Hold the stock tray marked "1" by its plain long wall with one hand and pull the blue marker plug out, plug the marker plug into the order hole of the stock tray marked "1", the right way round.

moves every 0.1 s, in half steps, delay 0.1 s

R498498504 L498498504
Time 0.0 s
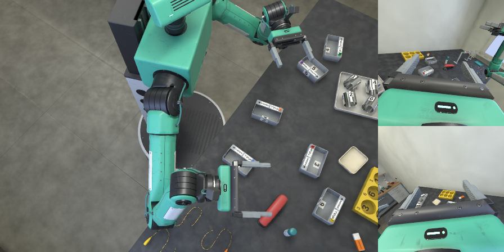C567 R540702289600508498497516401110e458787284 L580735405526507404404490474110e570813501

B498501497
B492504488
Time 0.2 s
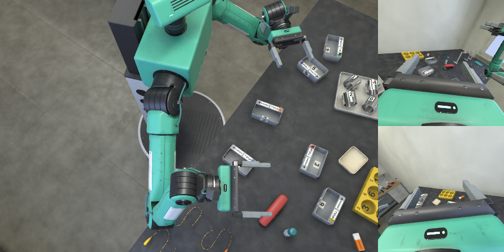C567 R540703289600508498497516401110e458787284 L580735405526507404404490474110e570813501

B485508475
B477512463
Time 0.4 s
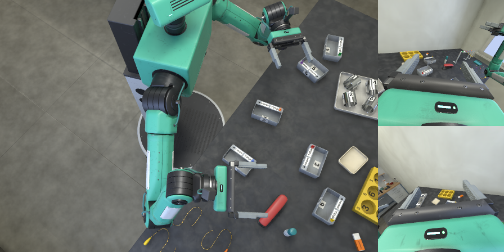C567 R536703289600508495494516401110e455787285 L579736404523507403403490476110e570813501

L493496505 B470516453
B464520443
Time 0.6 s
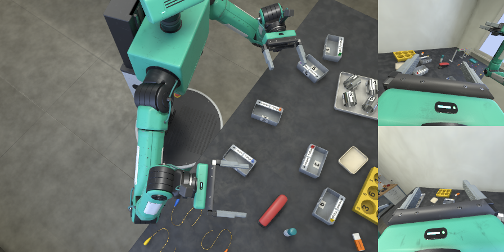C567 R521703289599508489488516402110e443787289 L571735401518507402402490482110e570813498

B460523434
B457525428
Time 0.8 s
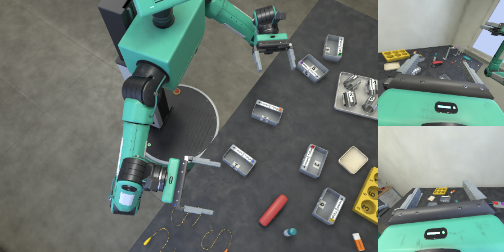C567 R501703291598508481480516403110e425787297 L560735398509507401401490491110e568813495

B454527424
B452528422
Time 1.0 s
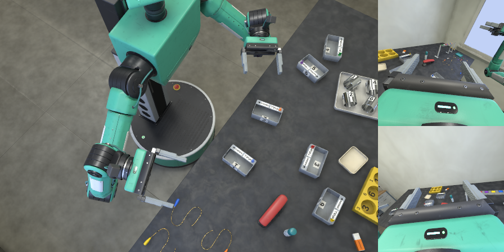C567 R476703295595508470469516406110e402787310 L547735395498507400400490501110e565813491

B452528421
B454527423
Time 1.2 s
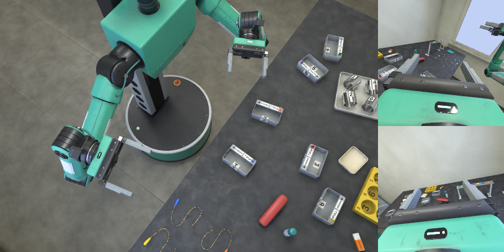C567 R451703303591508459459516410110e379787326 L533735394486507401401490513110e562813488

B456525427
B459522434
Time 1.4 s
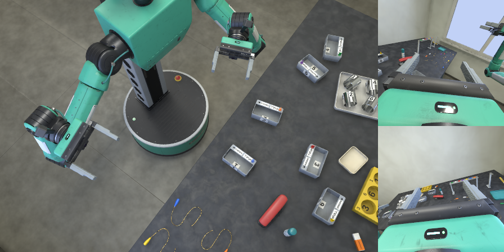C567 R427702313586508449449516416110e359787344 L519735395475507403403490524110e559813484

B464520442
B470517451
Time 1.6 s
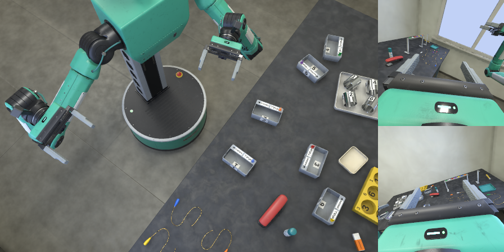C567 R408702324581508441441516421110e342787362 L508735396466507406406490533110e555813481

B477513461
B484508474
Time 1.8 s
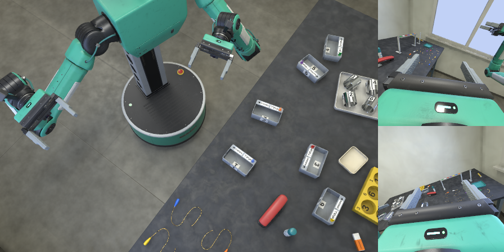C567 R396702333576508436436516425110e331787377 L500735398460507409409490539110e553813479

B491504486
hold
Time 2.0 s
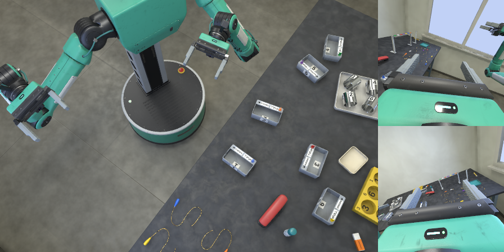C567 R390702337574508433433516427110e325787385 L496735399457507410410490542110e551813478

hold
hold
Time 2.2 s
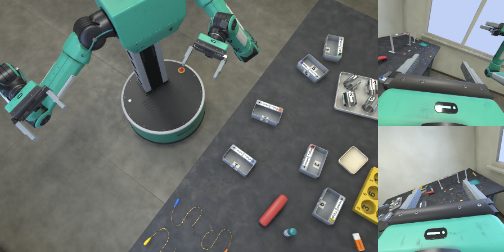C567 R389703337574508433433516428110e324787387 L495735399457507410410490543110e551813478

hold
hold
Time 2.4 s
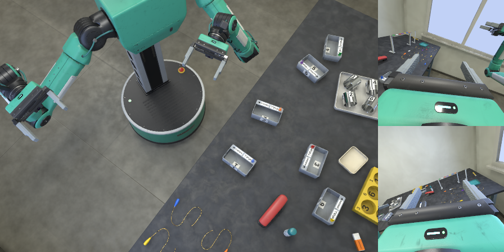C567 R389703337574508433433516428110e324787387 L496735398457507410410490543110e551813478

hold
hold
